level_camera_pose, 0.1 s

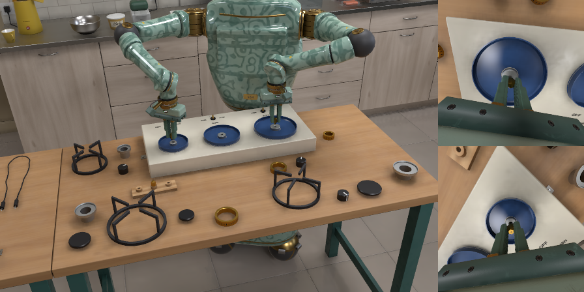R -203 841 1427, 0 100 1, -91 0 42, 13. L 181 842 1518, 0 100 0, -100 0 -10, 13. Base. Camera 947, -2 53 85, 100 4 0
R449710607500600501409500542013 L545710630500600500400500490013 B500500500

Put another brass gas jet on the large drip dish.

R450713607500600501409500542000 L545713630500600500400500490000
